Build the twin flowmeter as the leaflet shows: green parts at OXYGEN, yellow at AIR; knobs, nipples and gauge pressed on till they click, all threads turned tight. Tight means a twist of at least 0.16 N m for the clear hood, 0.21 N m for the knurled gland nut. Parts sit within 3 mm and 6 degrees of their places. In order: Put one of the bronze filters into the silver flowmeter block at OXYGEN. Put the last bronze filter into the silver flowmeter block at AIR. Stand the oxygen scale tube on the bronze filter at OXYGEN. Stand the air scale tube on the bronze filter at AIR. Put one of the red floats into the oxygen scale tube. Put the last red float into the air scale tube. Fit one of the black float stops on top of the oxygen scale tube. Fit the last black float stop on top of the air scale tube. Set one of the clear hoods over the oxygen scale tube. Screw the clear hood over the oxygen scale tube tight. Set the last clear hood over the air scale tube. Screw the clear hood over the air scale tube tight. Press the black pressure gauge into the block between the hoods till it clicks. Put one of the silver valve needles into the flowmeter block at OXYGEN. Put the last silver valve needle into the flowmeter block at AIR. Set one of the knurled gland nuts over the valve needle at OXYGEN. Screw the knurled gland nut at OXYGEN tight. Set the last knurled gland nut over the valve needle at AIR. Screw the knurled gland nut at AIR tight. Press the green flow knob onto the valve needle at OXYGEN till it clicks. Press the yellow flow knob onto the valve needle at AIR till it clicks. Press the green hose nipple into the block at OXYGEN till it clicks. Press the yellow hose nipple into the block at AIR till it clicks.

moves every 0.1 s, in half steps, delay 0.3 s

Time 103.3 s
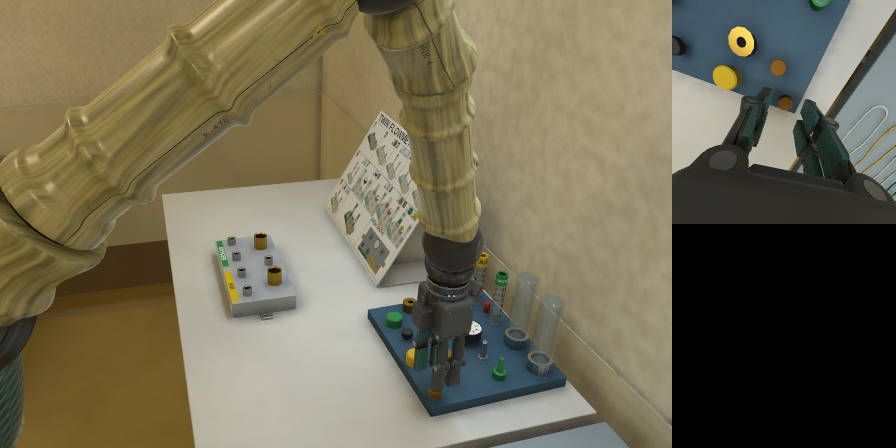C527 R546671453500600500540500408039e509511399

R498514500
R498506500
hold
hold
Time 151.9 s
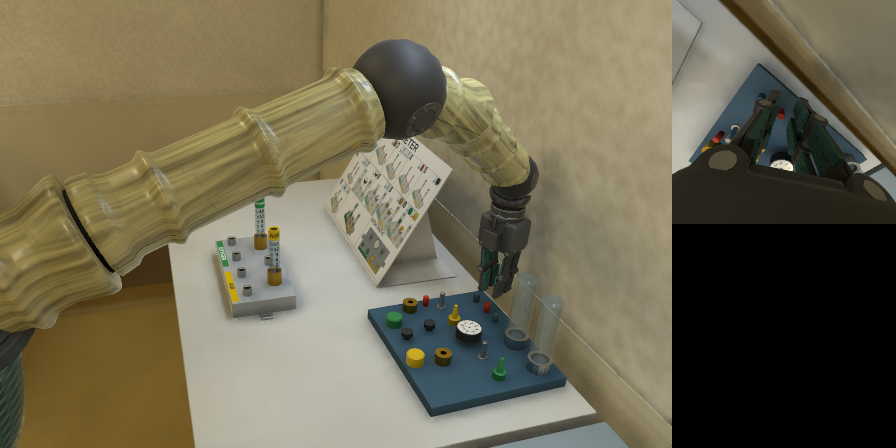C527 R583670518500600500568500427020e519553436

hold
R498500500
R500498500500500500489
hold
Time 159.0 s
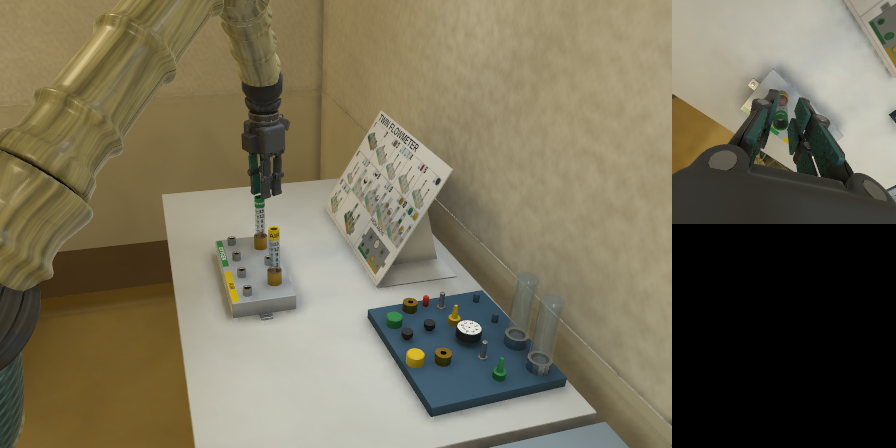C527 R464644572500600500568500427023e460519473

R532494482500494500500
R553510472500490500500
R571520464500488502500
R584524456500486502500
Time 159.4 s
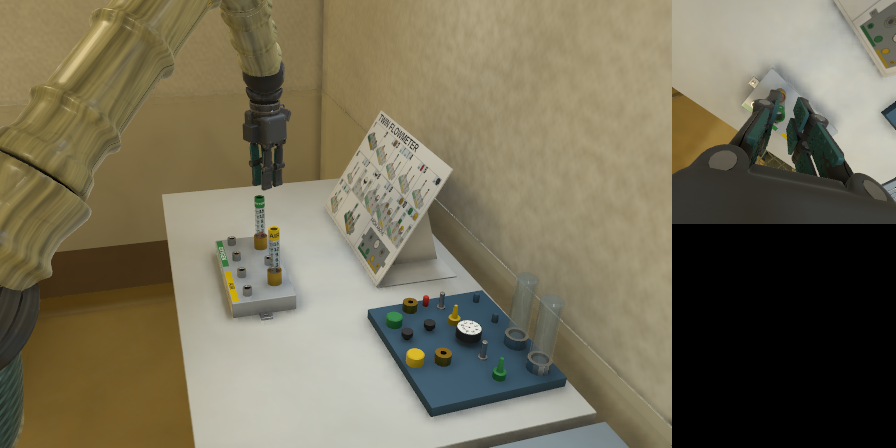C527 R466638571500600500569500427020e460516470

R587526453500484500500e566514467
R587526453500484498500e565516465
R587526453500484500500
R587526453498484500500
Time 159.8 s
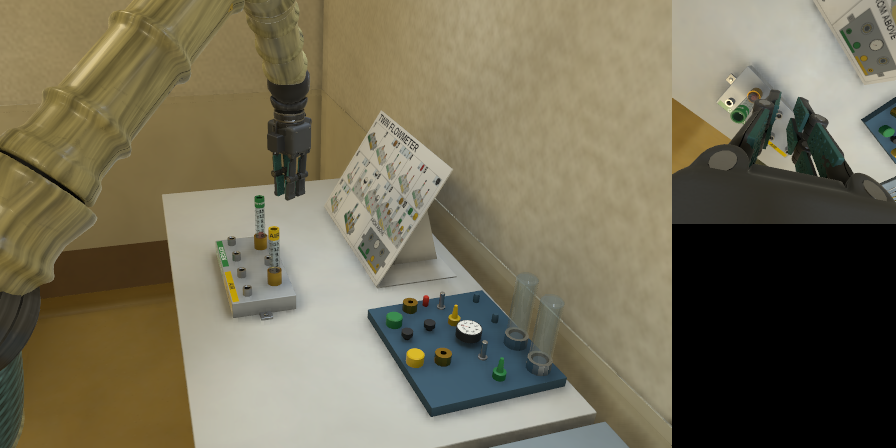C527 R480641564500600501575501434020e471517464

R587526453500486500500
R587526453500486498500
R587524453500484498500
R585524454500484500500e558526459
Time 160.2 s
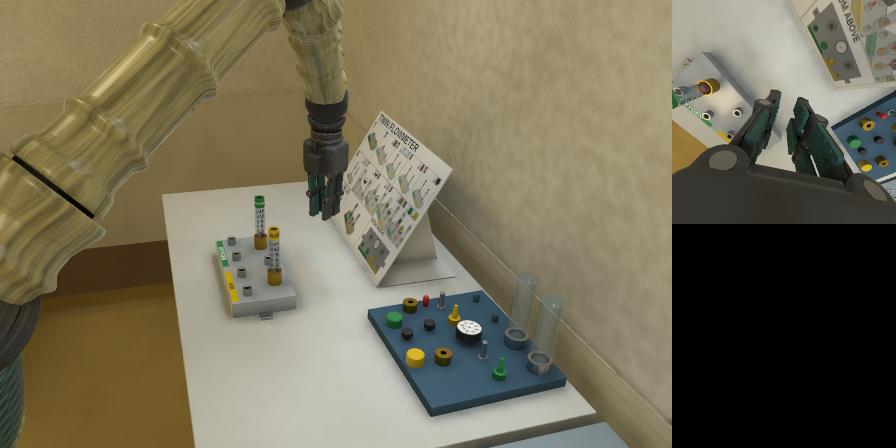C527 R500647553499600500583500444020e485520456

R587526453500486500500e560530458
R587526453500486500500e552528460
R584524456500486498500e547528464
R580524457500486498500
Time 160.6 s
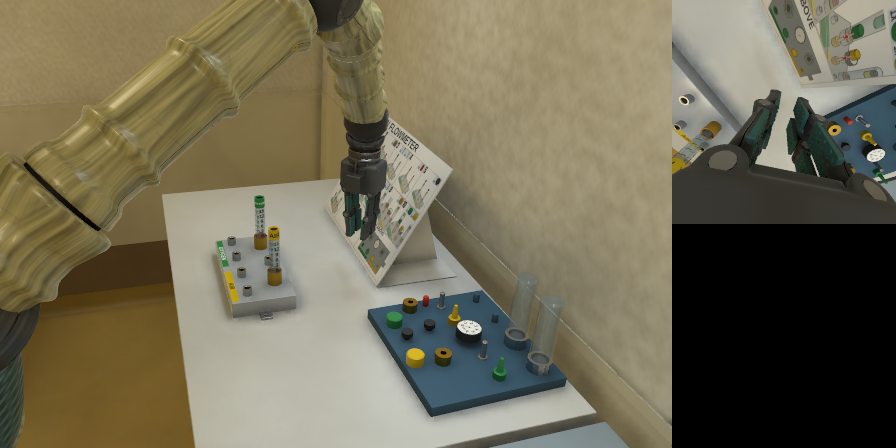C527 R519653542500600500589500454020e497525447

R569520462500488500500
R562518468500488500500
R549516475500490498500
R536514481500494498500
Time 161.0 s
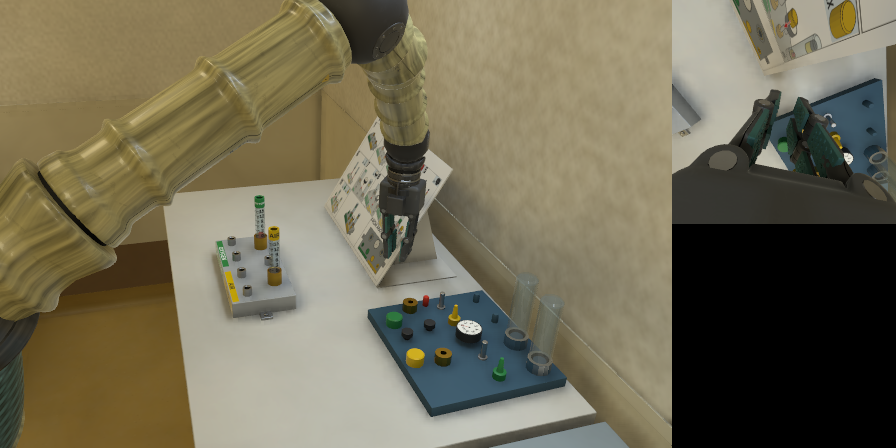C527 R537659532500600500593500463020e508532438

R524512488500496500500
R514516490
R507518494500498498500
R502516500
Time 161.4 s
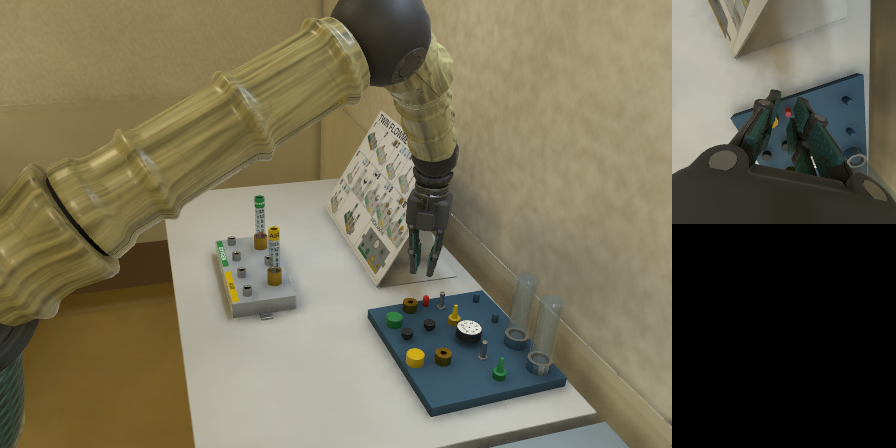C527 R549663526500600500595500470020e513536434

R498508500
hold
R500498500
hold
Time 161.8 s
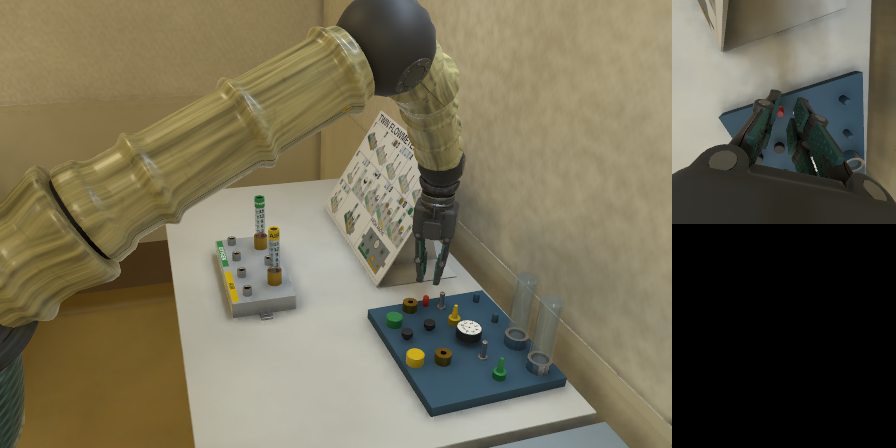C527 R551667524500600500596500472020e514539434

hold
hold
hold
hold
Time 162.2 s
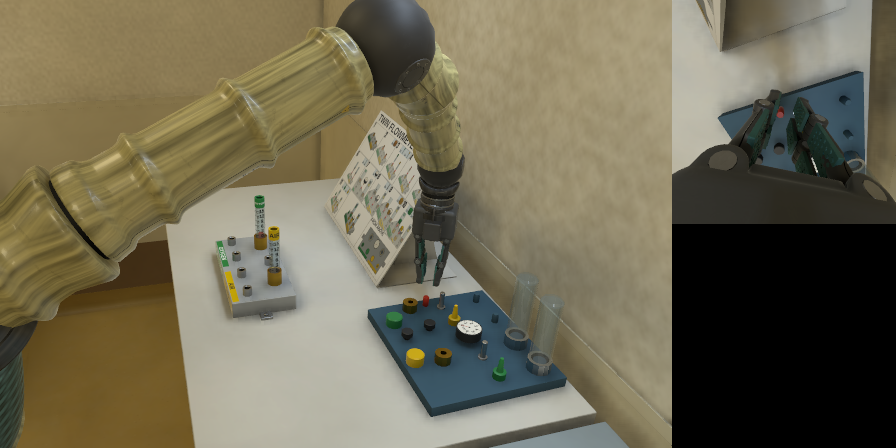C527 R551667524500600500596500472020e514539434

hold
R500514498
R500528498
R500536498e509524504
R500536498
R498528499
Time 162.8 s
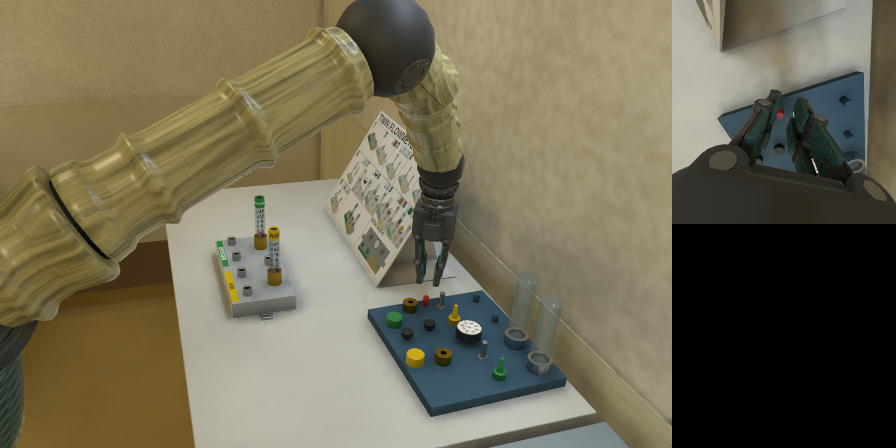C527 R551668524500600500596500472020e514539434

R498516500
hold
R498502500
R500500500500500502489
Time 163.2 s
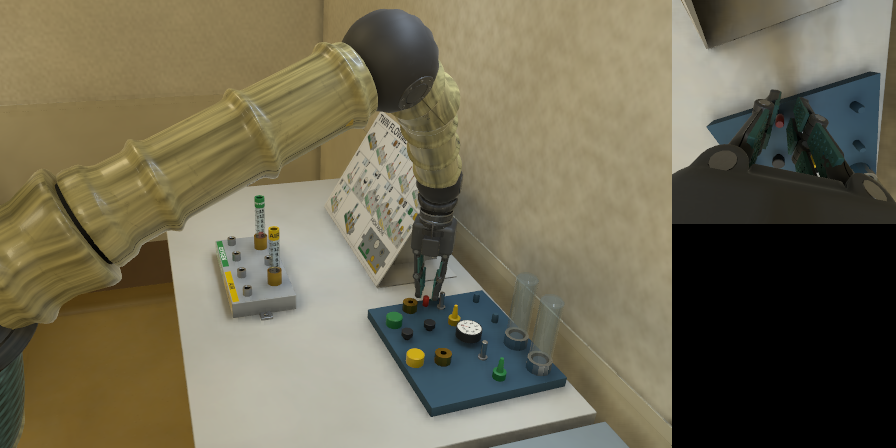C527 R551675524500600500596500472020e516544436

R500500500
hold
hold
hold
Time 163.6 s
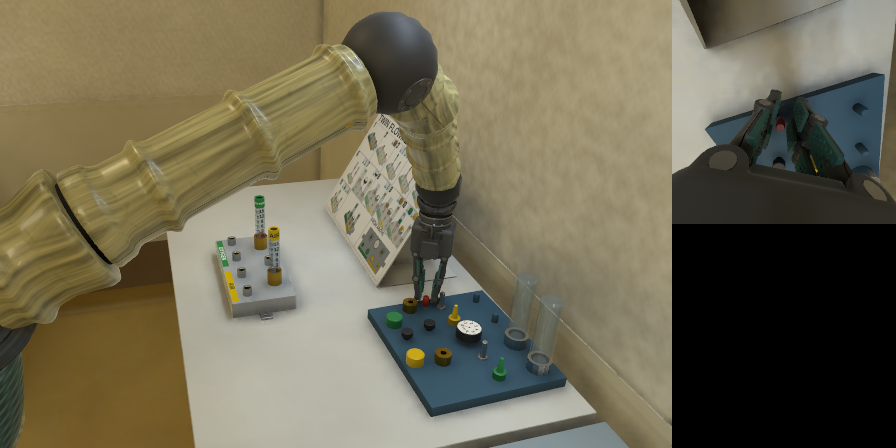C527 R551676524500600500596500472014e516545436

R498500500500500498497
hold
R498500500500500500500
hold
R500496500
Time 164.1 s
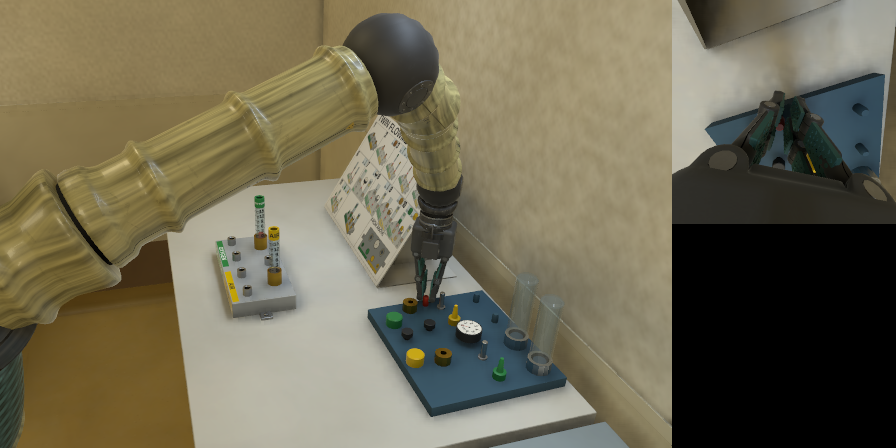C527 R551676524500600500596500472011e516545436

R500482500
R498466500
R490458500
R478458503
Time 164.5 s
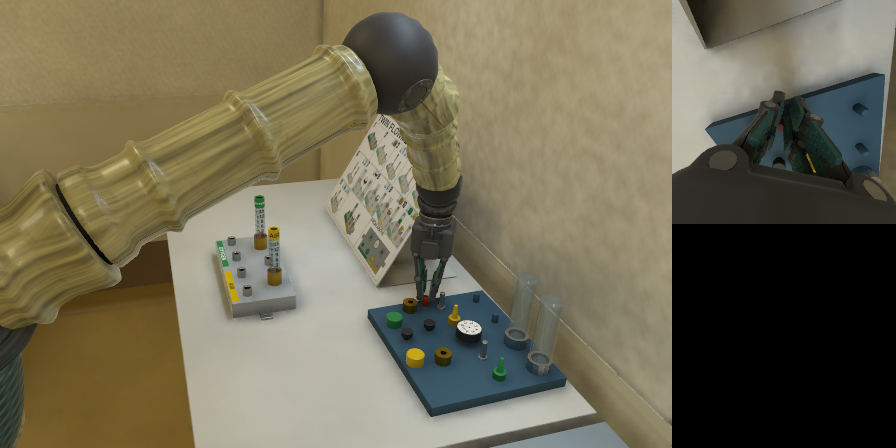C527 R551676524500600500596500472011e516545436

R452462506
R428462510
R412460512e468450504
R406458513e466452504
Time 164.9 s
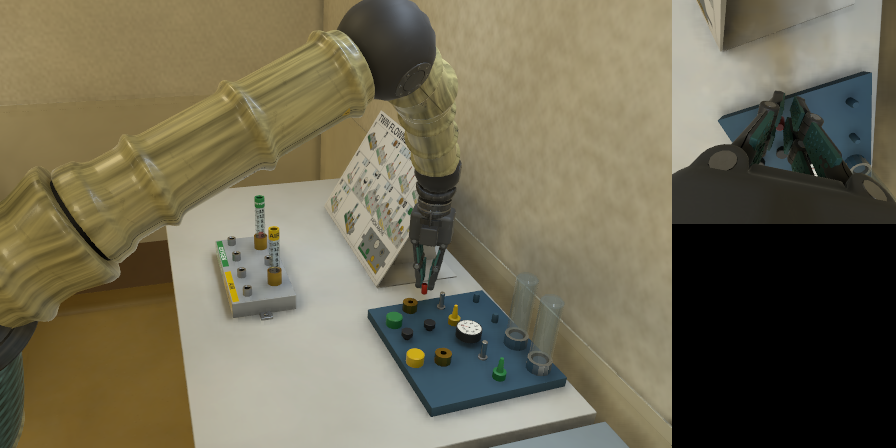C527 R549668524500600500596500472011e514539434

R406458513
R404458514
R404458514
R404456514
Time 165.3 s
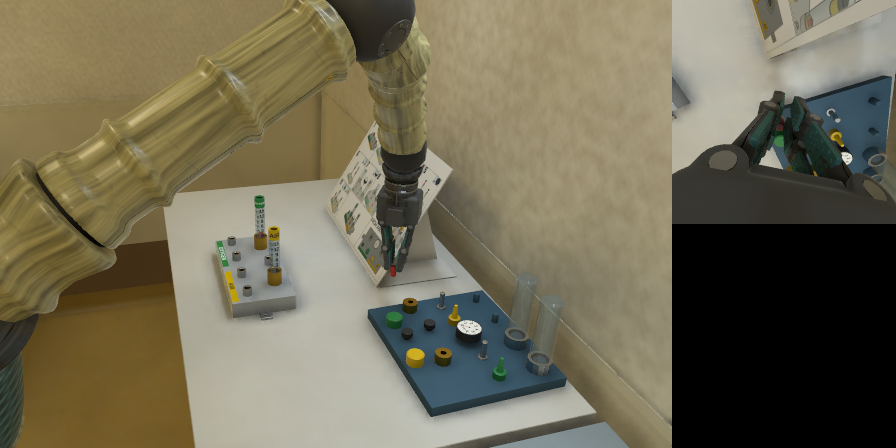C527 R531660527500600500596500472011e507528435

R404456514e458458506
R404458514
R408460513
R410460512
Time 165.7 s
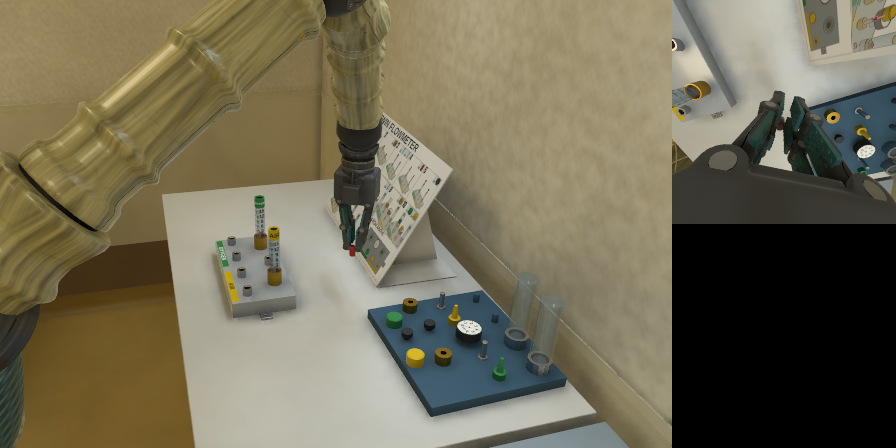C527 R511651530500600500596500472011e496517438

R419464512
R430470509e468476504
R442476508e476482504
R454480507e480486503
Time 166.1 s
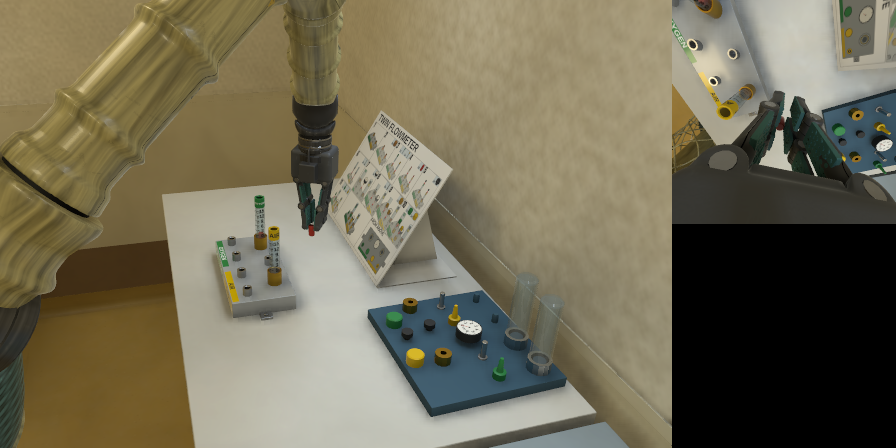C527 R490642533500600500596500472011e486508441

R466492504
R474502504
R486510503
R494514501
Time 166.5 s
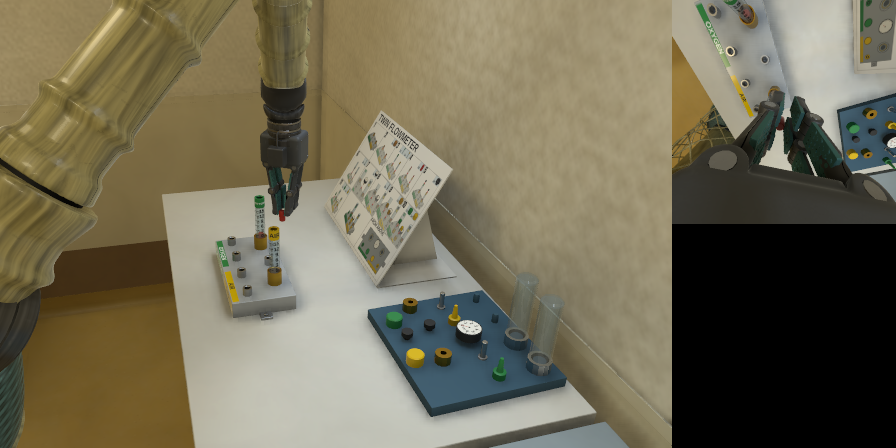C527 R477636536500600500596500472011e479503442

hold
hold
hold
hold
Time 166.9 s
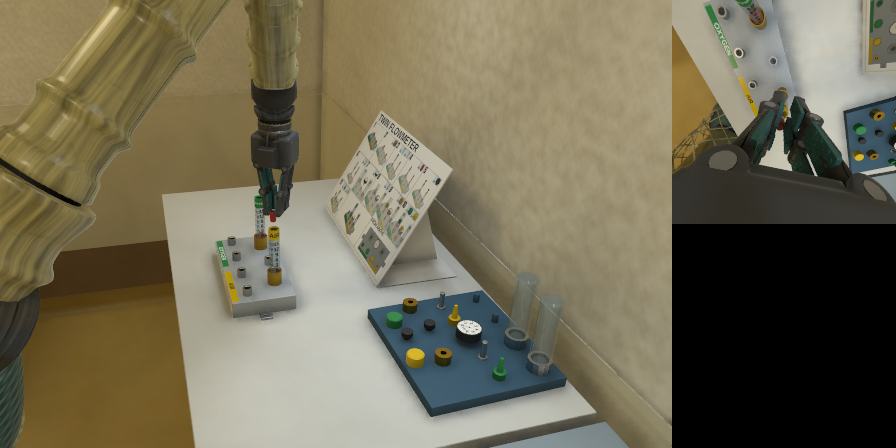C527 R473638536500600500596500472011e477503444

hold
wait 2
R500510498
R501518498
R502522500
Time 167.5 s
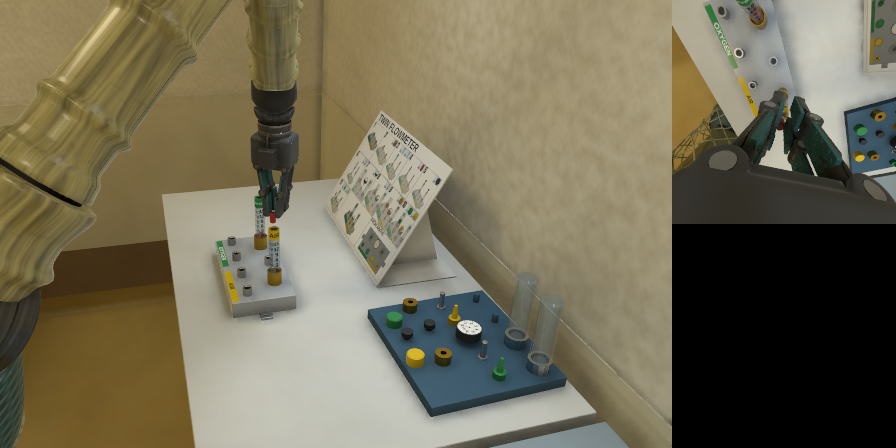C527 R473638536500600500596500472011e477503444

R502520500
R500516500
R500512500
R500508500
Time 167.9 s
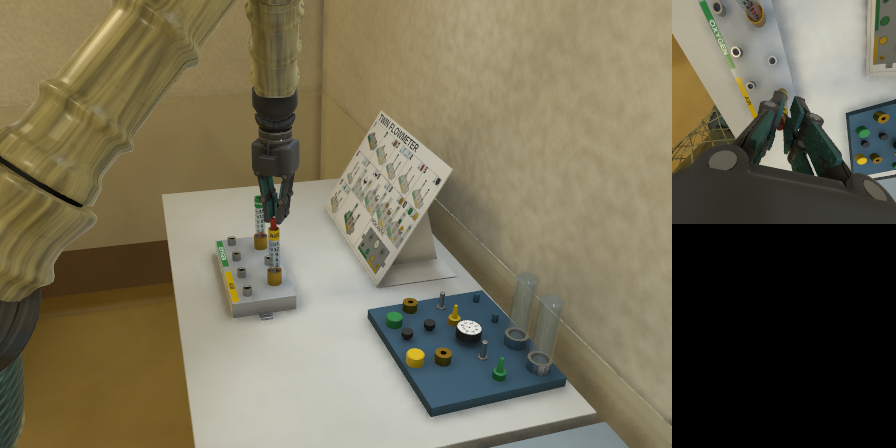C527 R474642536500600500596500472011e478505445

hold
hold
hold
R498498500500500500512
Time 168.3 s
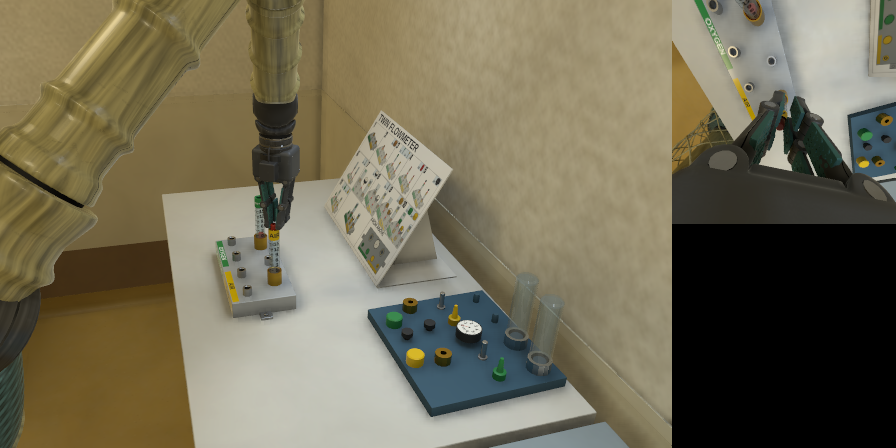C527 R474644536500600500596500472011e478506447

hold
R500500500
hold
hold
hold
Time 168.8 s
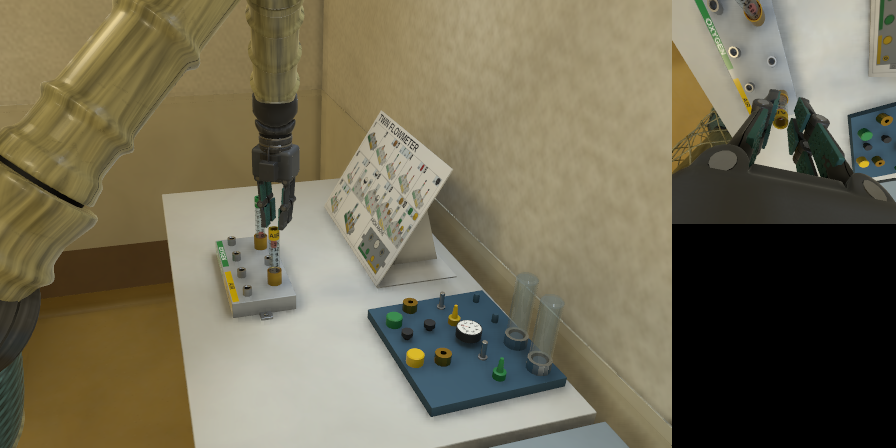C527 R474644536500600500596500472023e478506447

R500484500
R500470500500500500517
R503468497500502500500
R511476493500504500500
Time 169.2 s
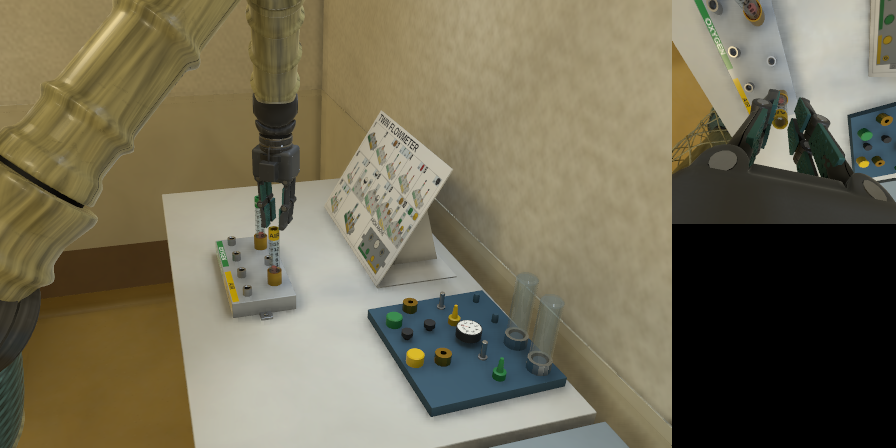C527 R474644536500600500596500472023e478506447

R528494487500512500500e512496483
R546510478500522500500e517500485
R563520470500530500500e519502485
R570524466500534500500e519504485
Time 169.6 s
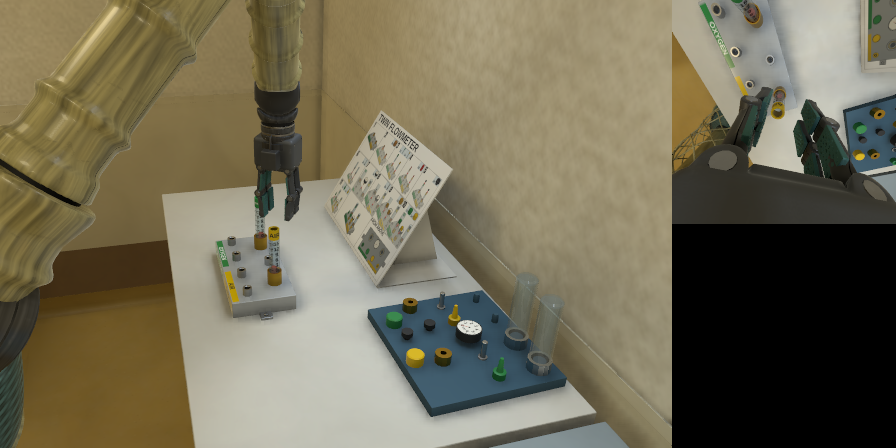C527 R476638535500600500595500469040e477503444

R574528465500536500500e519508487
R576528465500536500500e519508487
R576528465500536498500e522508488
R576526465500536498500e520510491
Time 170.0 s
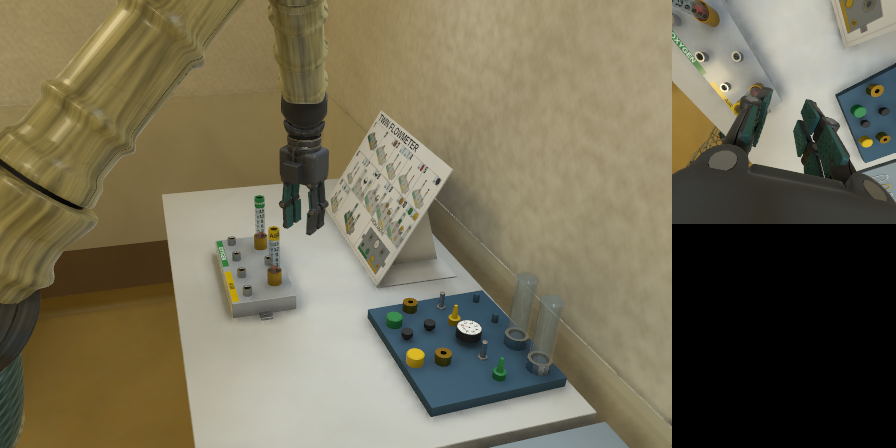C527 R490642528499600500585501448040e482504440

R578526464500536498500
R576526465500534500500
R576526465500534500500
R577528462500536498500
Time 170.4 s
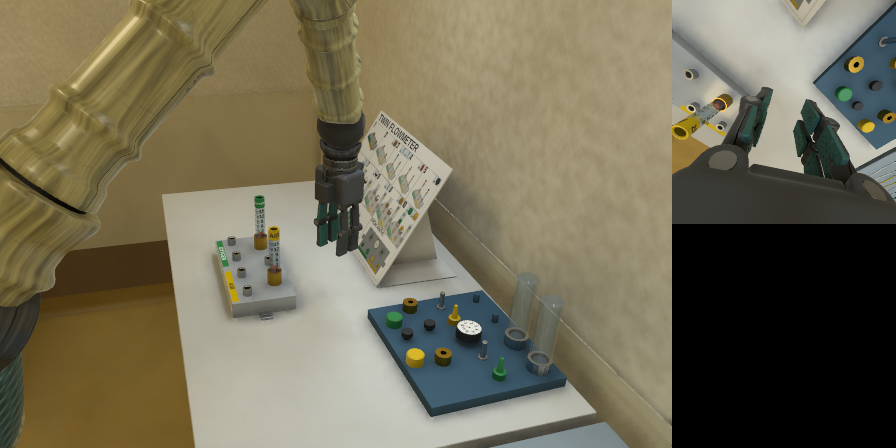C527 R507649520500600500568500426040e487506437

R576528465500536498500e525518492
R574526465500534498500
R572526465500534500500
R570524466500534500500
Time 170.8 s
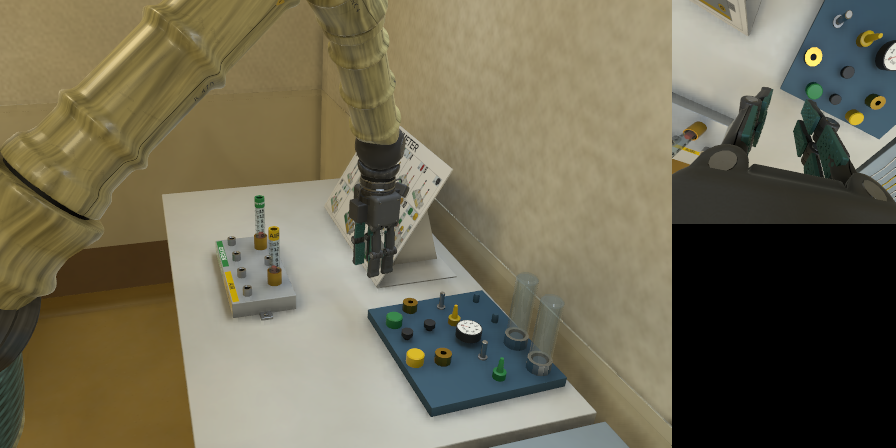C527 R524655511500600500545500411040e492509435

R561522470500530498500
R552518477500524498500
R541516482500520498500
R531516484500516498500
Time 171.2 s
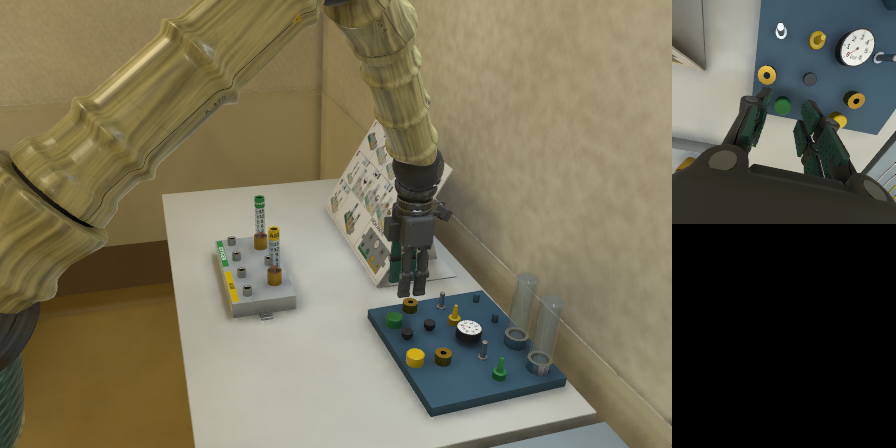C527 R539661504499600500521500402040e498514433

R520516489500510500500
R511516495500506500500
R506516499
R502514500e508510500
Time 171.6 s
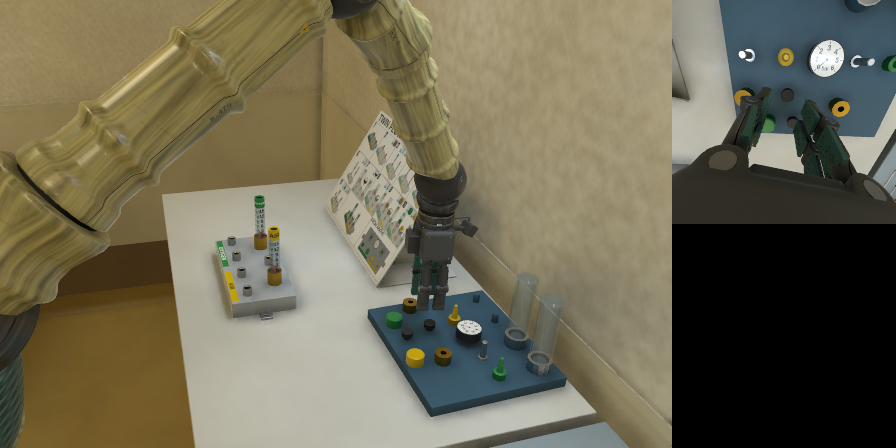C527 R548665499500600500507500400040e501518433

R500508500
hold
hold
hold
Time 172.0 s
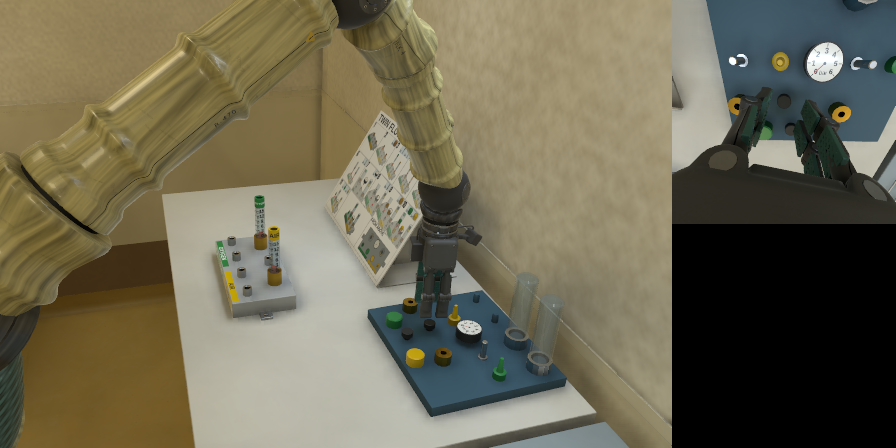C527 R549668499500600500505500400040e503520434

hold
hold
R500514500
R500528502
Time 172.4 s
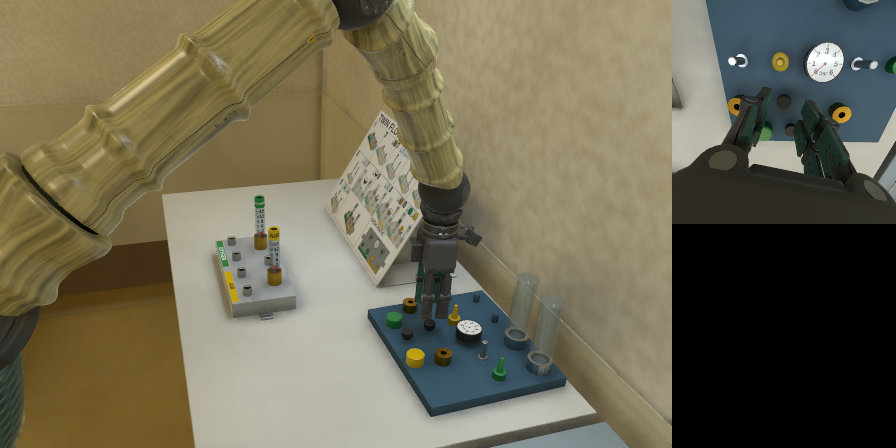C527 R549668499500600500505500400040e503521434

R500534502
R500532500
R500524498
R500514500502500500500
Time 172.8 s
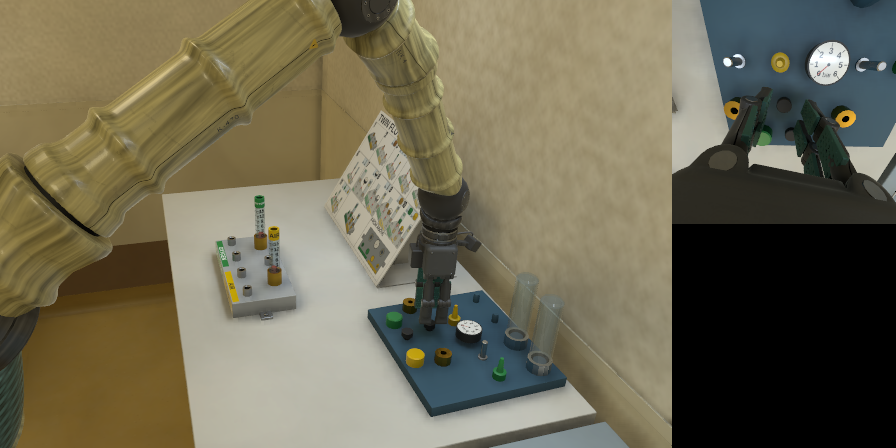C527 R549672499500600500505500400040e504523435

hold
R498502500
R498500500500500500475
hold
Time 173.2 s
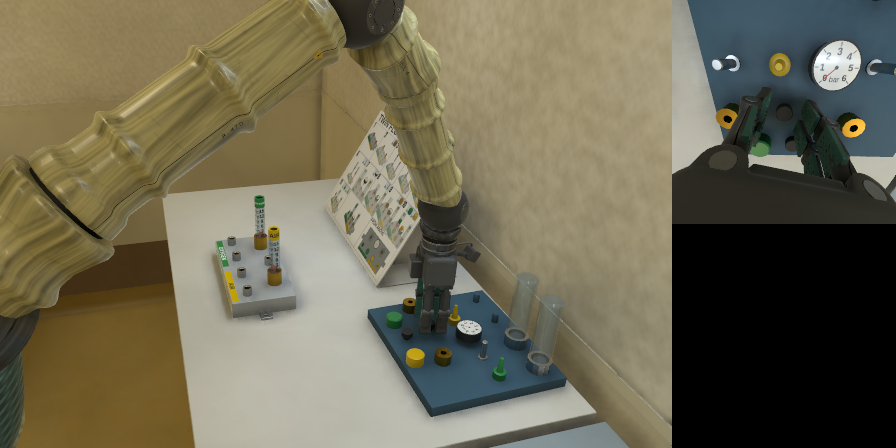C527 R550677499500600500505500400040e505526437

hold
hold
hold
R500500500500500500496
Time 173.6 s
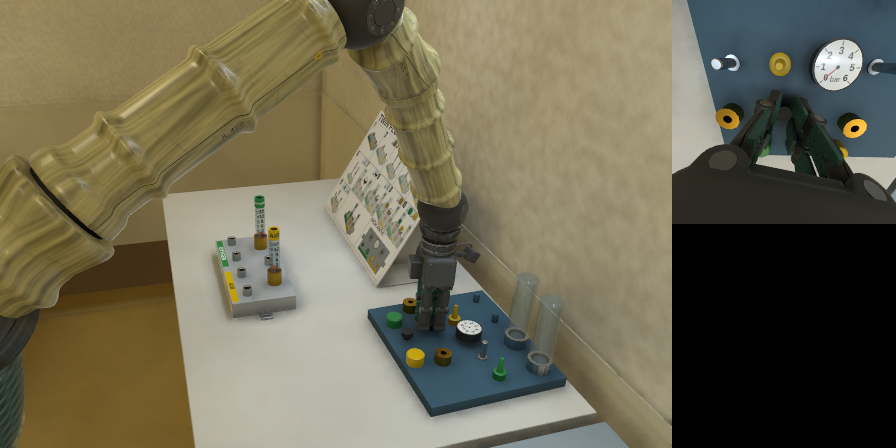C527 R549677499500600500505500400019e505526437

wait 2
R498486500
R496472501
R484468510
R468472522
R449472542
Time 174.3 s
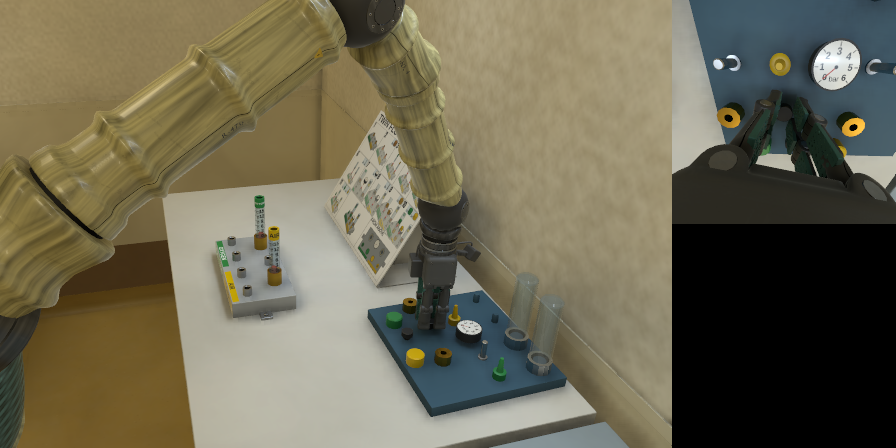C527 R549675499500600500505500400018e505526436

R430468557e455474534
R419466562e449474535
R417464562e447474536
R419464562e447476536
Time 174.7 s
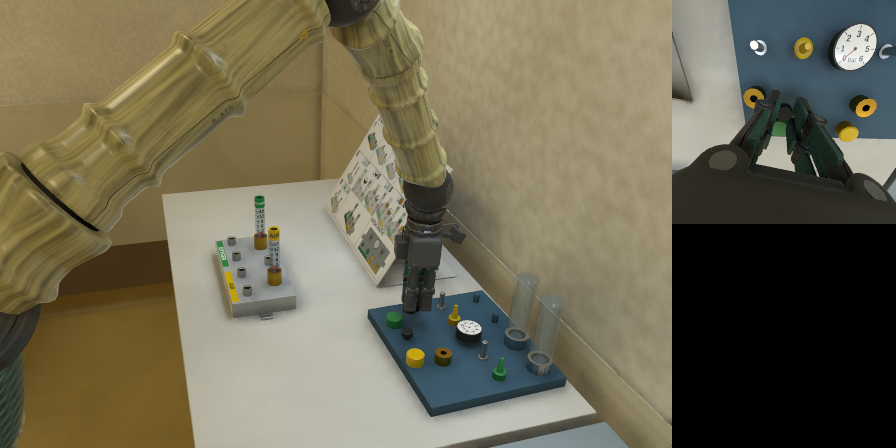C527 R541669506500600500505500400018e500521439

R419466562e447478534
R417466562e446480532
R417464562e446482532
R419464562e446484530
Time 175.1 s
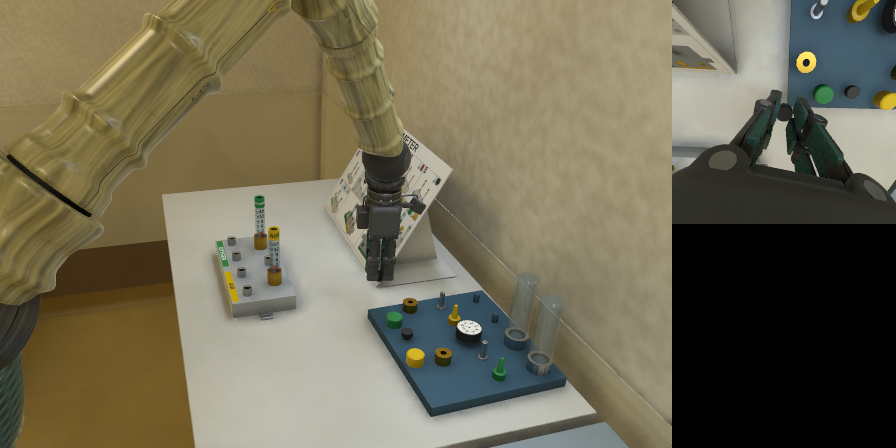C527 R523661520500600500505500400018e488515447

R419466562e446488530
R419466564500500500500e446490530
R417466564e445490528
R417466562e445492528
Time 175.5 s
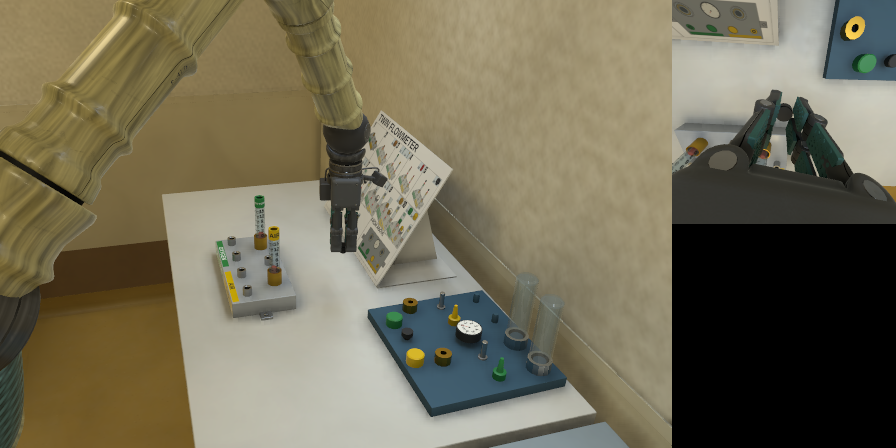C527 R505653534500600500505500400018e475510455

R419464562e447494526
R420464561e449496525
R422468561e449500525
R427472555e454502524
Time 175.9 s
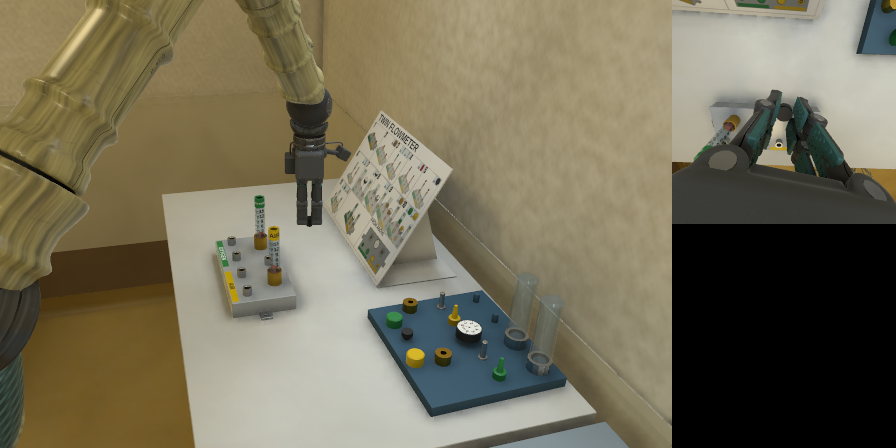C527 R487646548500600500506500400018e463508462

R437474547e460502520
R448478540e467502517
R458484531e474504513
R469494524e482506511
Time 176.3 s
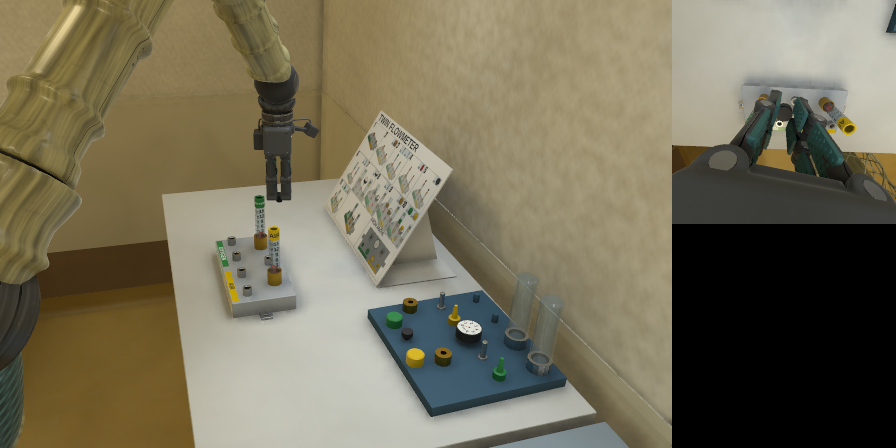C527 R471639561500600500506500400018e451508468

R477504516e488508511
R488510509e496508509
R495512505e500508506
R498510500
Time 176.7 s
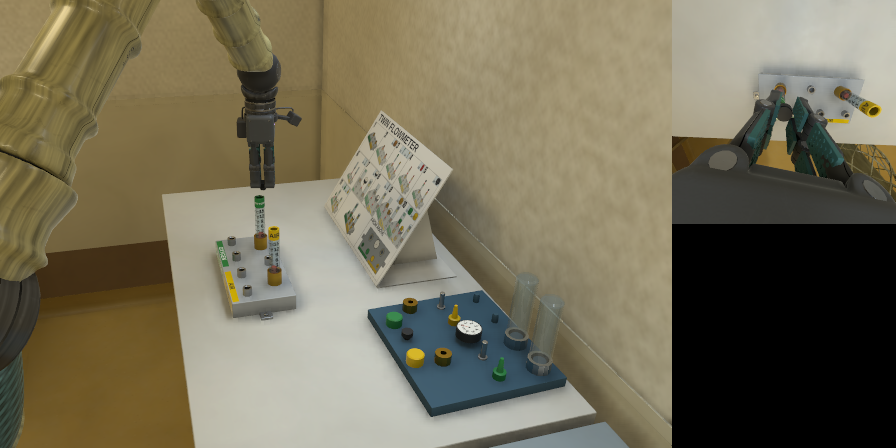C527 R462636568500600500506500400018e445509471

R500504500
hold
hold
hold
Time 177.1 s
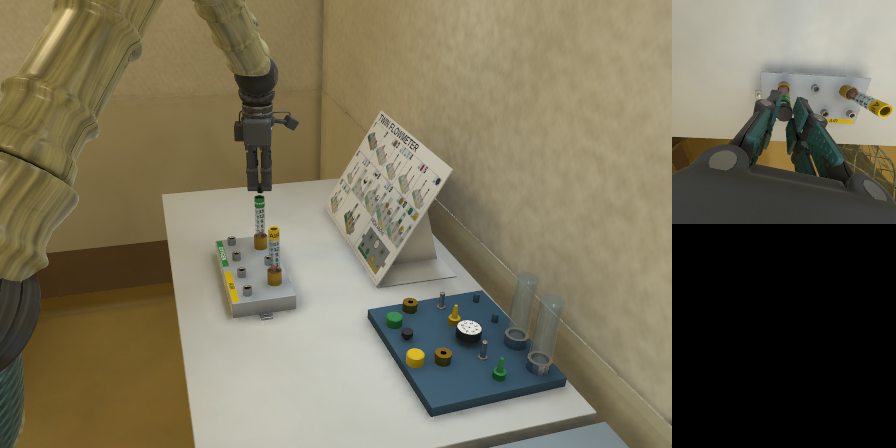C527 R461639569500600500506500400018e444511473

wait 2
R498506499
R496514499
R496520501
R498518500
R500516500
R500512500
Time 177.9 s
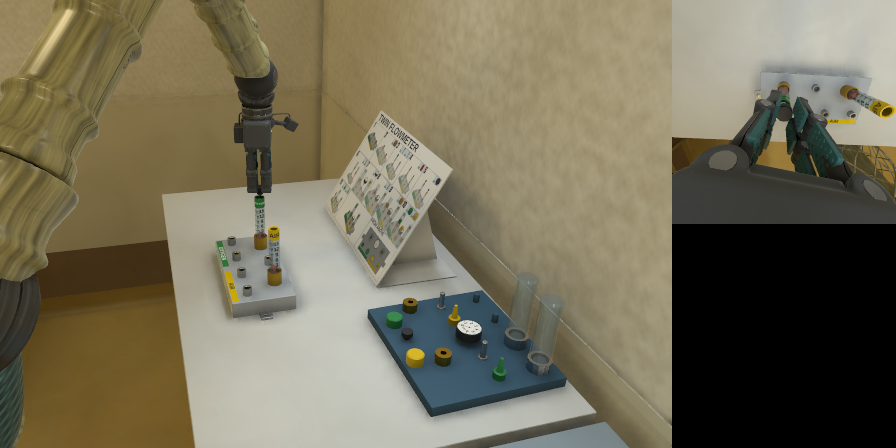C527 R461640569500600500506500400018e444511473

R500506500
hold
hold
R500502498500500500514
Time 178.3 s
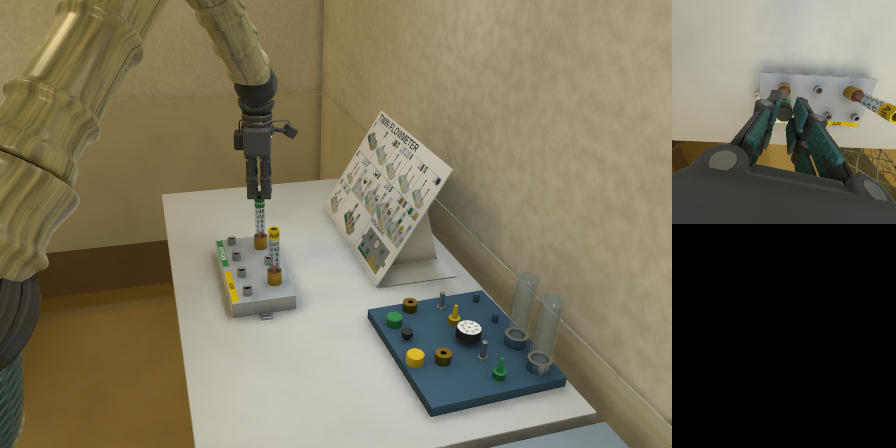C527 R461643569500600500506500400018e444513475

hold
hold
hold
hold
hold
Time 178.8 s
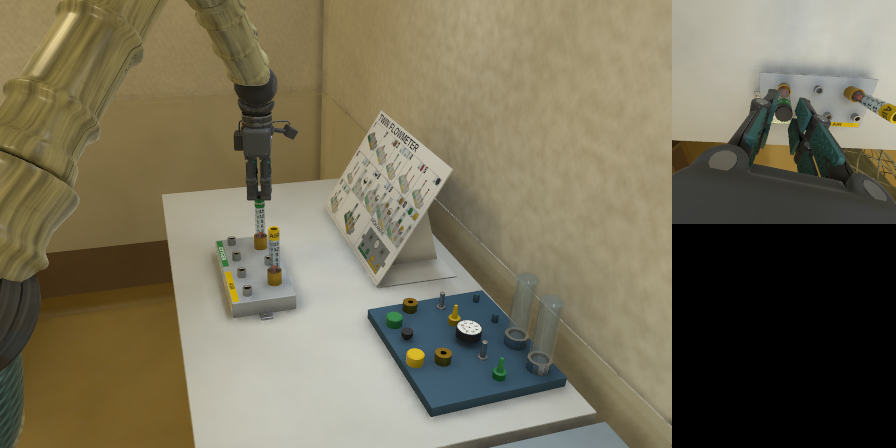C527 R461644569500600501506501400033e444513475

R500484500
R500468500
R501460498
R505464495500502500507
R516482483500506500500
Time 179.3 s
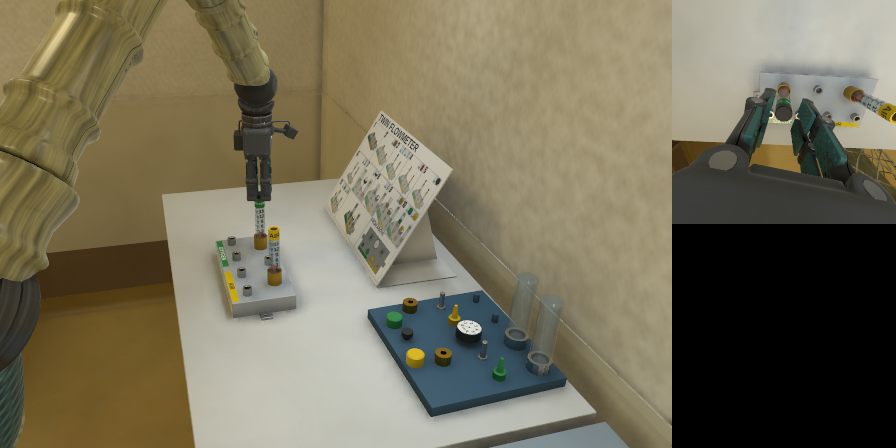C527 R461643569500600500506500400033e444512474

R532500469500512500500
R550514452498520500500e524488480
R565522438500526500500e531486476
R571526431500526500500e531486474
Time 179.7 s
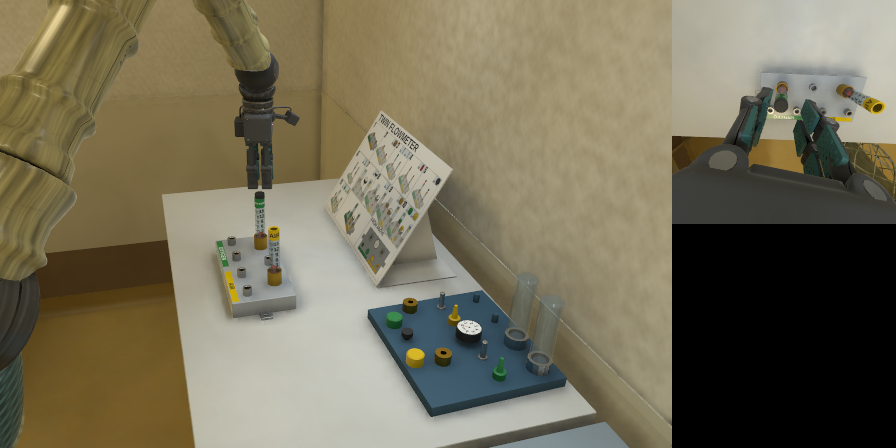C527 R463636567500600501504501400040e444508471

R573526428500528500500e531488476
R571526429500528500500e530490478
R571526429498528499500e530494478
R573528428498528499500e532496480
